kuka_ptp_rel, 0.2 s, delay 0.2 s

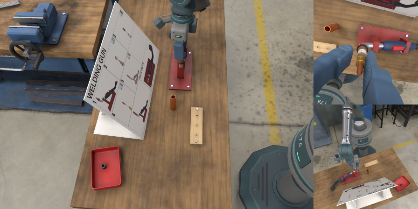R joints 16 37 75 0 68 165, 644 -177 209, 0 0 -100, -3 -100 0, 23. Torso joints 138. Base. Camera 568 440 928, 14 -47 -87, -98 -19 -6

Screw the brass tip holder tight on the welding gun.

PTP_REL {A1 0.10, A2 0.13, A3 -0.34, A4 -0.03, A5 0.27, A6 -5.08}
